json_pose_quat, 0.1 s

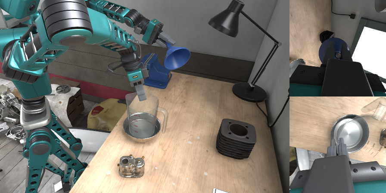R 416 -300 140, 21 -20 -96, -33 -94 12, 8. L 604 -176 275, 54 -75 -39, 22 -33 92, 18. Camera 144 -883 600, 36 73 -58, 91 -42 2
{"right": {"position": [0.416, -0.300, 0.140], "rotation": [0.081, 0.976, -0.158, 0.123], "gripper": 0.008}, "left": {"position": [0.604, -0.176, 0.275], "rotation": [0.523, 0.796, 0.252, 0.173], "gripper": 0.018}}

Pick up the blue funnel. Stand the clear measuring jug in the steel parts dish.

{"right": {"position": [0.415, -0.301, 0.140], "gripper": 0.034}, "left": {"gripper": 0.011}}
